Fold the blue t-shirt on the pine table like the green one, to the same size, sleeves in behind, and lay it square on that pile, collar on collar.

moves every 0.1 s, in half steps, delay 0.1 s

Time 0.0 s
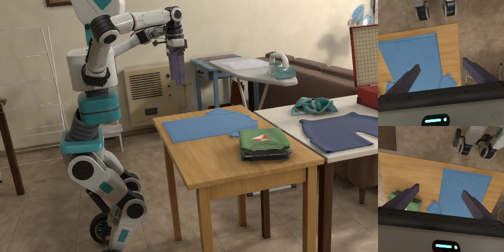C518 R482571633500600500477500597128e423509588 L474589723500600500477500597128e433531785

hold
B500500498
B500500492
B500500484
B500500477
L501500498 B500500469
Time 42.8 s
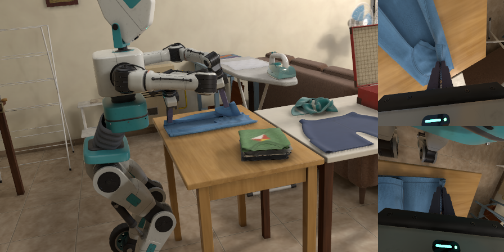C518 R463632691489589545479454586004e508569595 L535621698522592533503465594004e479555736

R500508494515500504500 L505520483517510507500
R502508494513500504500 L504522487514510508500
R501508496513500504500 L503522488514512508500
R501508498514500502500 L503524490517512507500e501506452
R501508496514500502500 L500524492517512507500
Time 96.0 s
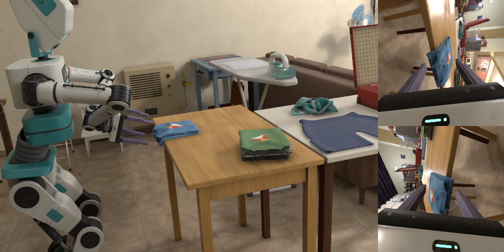C518 R443632651594529519471596494088e426574592 L435632682596529499529404506087e377582751

R508522502503502480500e485560496 L508522502503502480500e480546497
R508524500503502480504e483558495 L508522500503502480505e471554500
R506524502503500480500e480556497 L507524504503502480500e471552498
R504522501503500480500e479554494 L506522502503504480500e474544497
R502512501e487534496 L502514501503502488500e482526497
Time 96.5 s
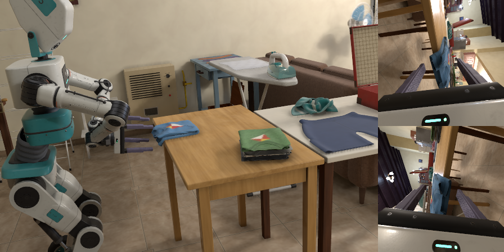C518 R445638651598510518490600497096e420591591 L438638682599510498510401503096e371596750

R502504501
R500502500500500500500 L500500500500500500500
R500500500 L500500500
R502500501 L502500501
R514500502e499502487 L513500504
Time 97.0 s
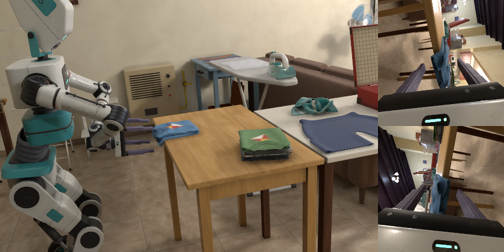C518 R445639651598508518492600498096e420592591 L438639682600508497508400502096e370597750

R526502505e496508476 L525500507
R529502506e495510472 L527502507
R528500506e495510474 L525500507
R524500504e496508478 L522500504
R520500503e498506485 L517500505
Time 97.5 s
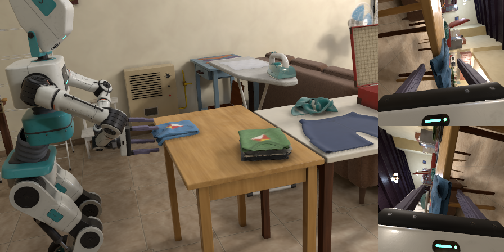C518 R453639653598509518492600498096e418595584 L445639684600508498508400502096e371595750

R514500502e497506487 L513502504
R508500502e497506489 L510500503
R504500501
hold
hold
R500500500500500500487 L500500500500500500486
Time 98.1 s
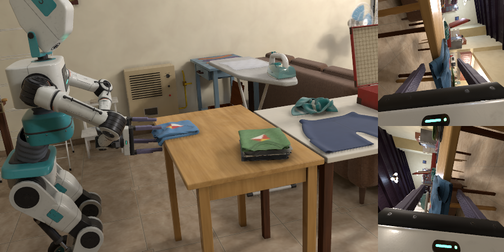C518 R455639653598509518492600498096e418596582 L447639685600508498508400502096e372594750

R500498500
Re494508490
hold
hold
hold
R500500500500500500486 L500498500500500500487
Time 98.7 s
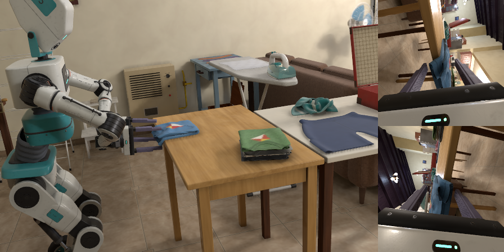C518 R455639653598509518492600498083e417597581 L447639685600508498508400502082e372594750

R500498500
R500496500500500500487e494508490 L500496500500500500487
Re492512485 L500496500
R500498500 L500496500
R500498500
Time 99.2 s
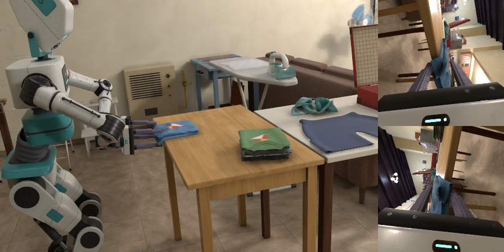C518 R455638653598509518492600498056e416598580 L447638684600508497509400502056e372594750

hold
hold
R500500500500500500489e495506495 L500500500500500500488
Re494510492
L500500500
hold
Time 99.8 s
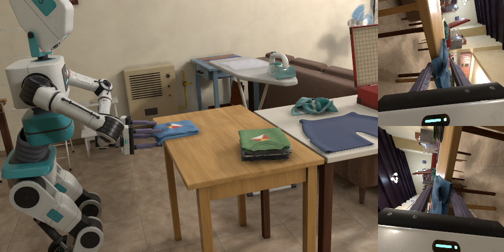C518 R455638653598509518492600498056e415600578 L446638684600508497509400502044e372594750

hold
hold
hold
hold
R500500500500500500488 L500500500500500500490
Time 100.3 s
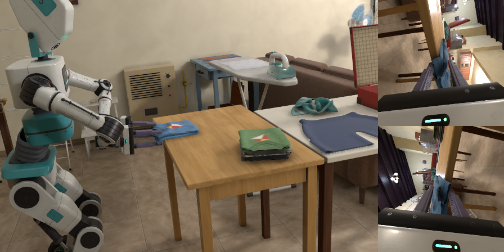C518 R455638653598509518492600498045e415599578 L447638685600508497509400502044e372594750

R500498500
L500498500
hold
L500500500500500500497
hold
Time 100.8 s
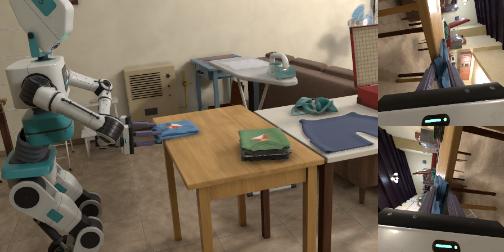C518 R455638653598509518492600498033e415599578 L447638685600508497509400502031e372594750

R500500500500500500490 L500500500500500500490
hold
hold
hold
R500500500500500500497
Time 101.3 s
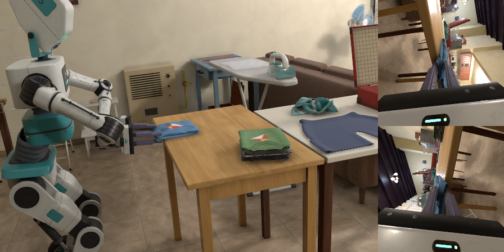C518 R455638653598509518492600498023e415599578 L447638685600508497509400502022e372594750

hold
R500500500500500500490 L500500500500500500490
hold
hold
hold
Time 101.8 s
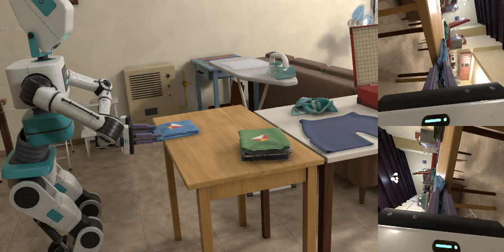C518 R455638653598509518492600498011e415599578 L447638685600508497508400502012e372594750

L500500500500500500497
hold
R500500500500500500495 L500500500500500500495
R500502500500500500495 L500500500500500500495
R500502500500500500495 L500502500
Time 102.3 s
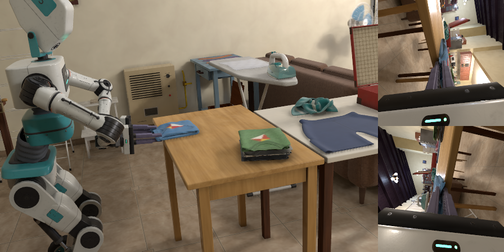C518 R455638653598509518492600498008e415599578 L447638685600508497509400502008e372594750

hold
L500500500
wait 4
R500494500 L500496500
R500490500499500502500 L500490500499500502500
R500486500499500504500 L500486500499500504500
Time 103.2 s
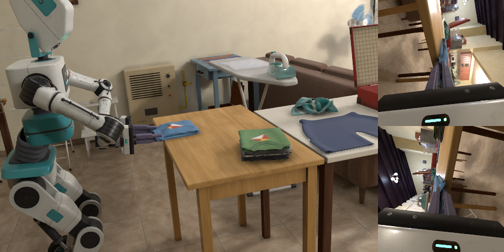C518 R455637653598509518491600498008e416599578 L446637685600509497509400502008e372593751

R500484500 L500484500
R500482500499500502500 L500482500499500502500
R501482498499500504500 L500482500499500504500
R502480499498500508500 L502480501498500506500
R506476502497500510500 L506478502497500510500
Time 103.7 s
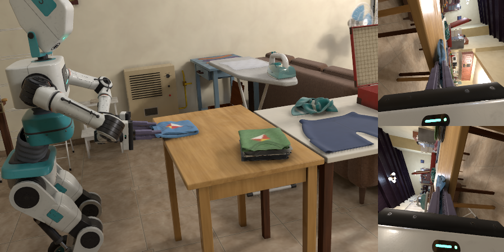C518 R455633653598512518488599497008e417597577 L446633684599512497512401503008e372590753

R508474502497500510500 L508474502497500512500e505468512
R510472503497500510500 L510472503497500512500e507464510
R513470504497500512500 L513470504497500512500
R515470504499500512500 L517470505497500512500
R517468505499500510500 L518468503497500512500
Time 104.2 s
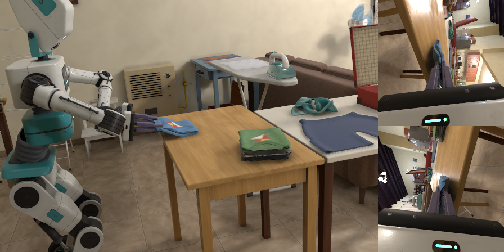C518 R458625654595524518477597494008e420589574 L449625685597523497523403506008e373580757

R518468503497500512500 L517468505499500512500
R518468503497500512500 L517468505499500512500
R519468505497500512500 L519468505497500510500
R519468505497500512500 L519470505497500510500
R521468506497500510500 L521470506497500512500e505456504
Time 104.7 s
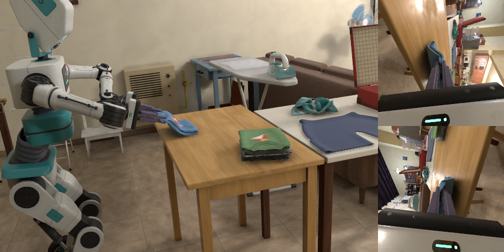C518 R463616655592535517466594492008e422582572 L455616687594533496533406508008e373571759

R524470504497500510500 L525470507497500512500e506454502
R528470506497500512500 L528470506497500512500e501464504
R529470508499500512500 L527470507497500512500e499466504
R529470506499500512500 L527468507497500512500
R528470506497500512500 L529470506497500512500
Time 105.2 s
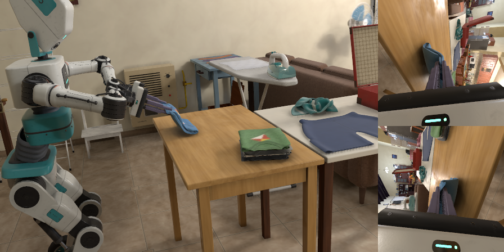C518 R469608657589544516458590490008e424576572 L461608688591542495542410510008e374562760

R528470506497500510500 L528470506497500512500
R523468506497500510500 L523468506497500510500
R519468505497500510500 L519468505499500510500
R515468504497500512500 L515468504497500512500
R512468503497500512500 L512468503497500512500
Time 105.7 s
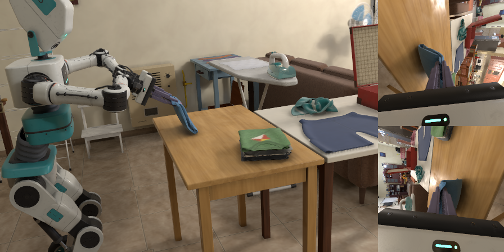C518 R477599658583554515448584487008e426567574 L468599690585552494552416512007e375551759

R508468502498500508500 L508468502498500508500
R504468501498500506500 L504466501498500506500
R502468499498500506500 L502466501498500506500
R502466501499500504500 L502468501498500506500
R504468501499500504500 L502468501498500506500
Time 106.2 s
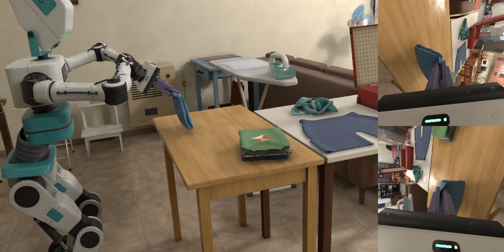C518 R478591659579560514442580486008e426563575 L470590690582557493558420514007e374546758

R504466501498500506500 L502466501
R502466501498500506500 L502466501499498504500e498472491
R502466501499500504500e501474504 L502468501498498506500e497480495
R500468500498500506500 L502466501500500506500e498478493
R500466500498500506500 L501466502498500506500
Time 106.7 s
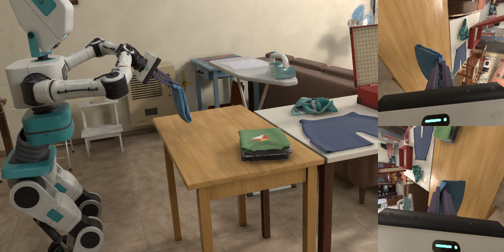C518 R479581659576563513439577485008e427557577 L471581690579561492561423515007e374540757

R500466500498500506500 L500466500498500506500
R501468498 L500468500498500506500
R500480500499500502500 L500480500
hold
hold
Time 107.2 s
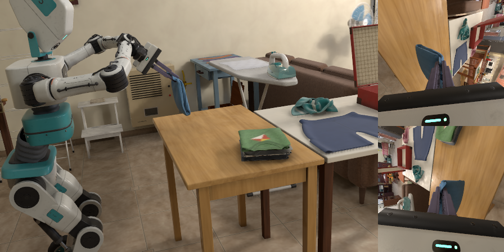C518 R479573659573567512435574484008e427552579 L471573690576565492565426516007e373535755

hold
L500500500
hold
R502500499 L502500501
hold
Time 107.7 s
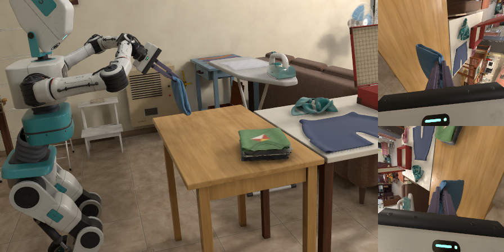C518 R479573659574567512435575484008e427552579 L471573690576564492565426516007e373535755

L502500501
hold
hold
hold
hold
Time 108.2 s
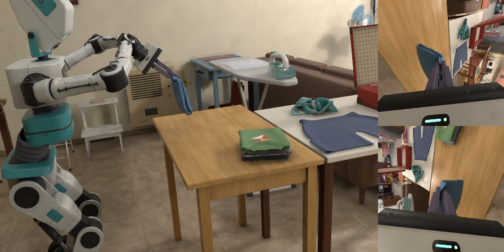C518 R479573659574567512435575484008e427552579 L471573690576564492565426516007e374535755

hold
hold
B501500497
B501500490
B500500481
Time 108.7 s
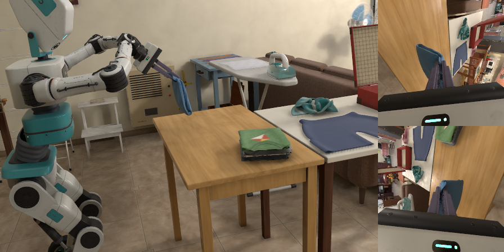C518 R479573658574566512435575484008e427552579 L472573690576564491565426516007e374535755

B500500474
L499500498 B500500467
R501500498 B500500460
B500500453
B500500446
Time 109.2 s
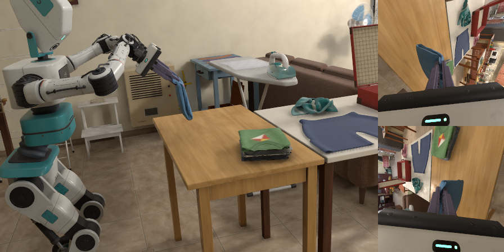C518 R480573638575567503434575493008e419552568 L476573670574564482566426507007e386535749

L501500498 B500500441
R501500498 B500500436
B500500432
B500500428
R498500499502502501500 B500500425
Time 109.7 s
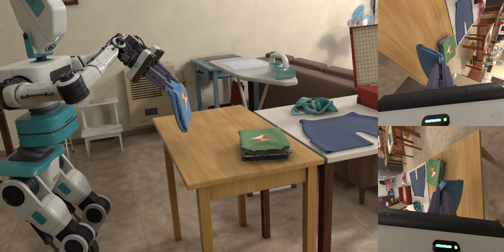C518 R475573599573567484434575509008e399552547 L479573632567564464566426491007e410535731

B500500422
L498498499500502500500 B500500420
B500500419
L500500500 B500500419
B500500420
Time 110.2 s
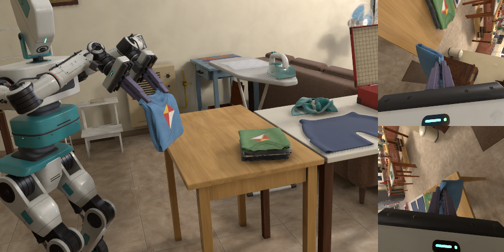C518 R454573555565567463440574530007e366552528 L468573585553565445560426471007e433535701

B500500422
B500500424
B500500426
B500500429
B500500434
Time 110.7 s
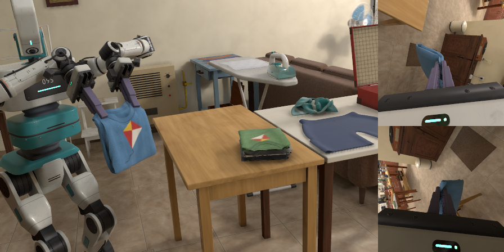C518 R422573520551567446452574546007e330552521 L445573544534565432549426454007e445535665

B500500439
B500500445
L501500502 B500500450
R502500501 B500500457
B500500464
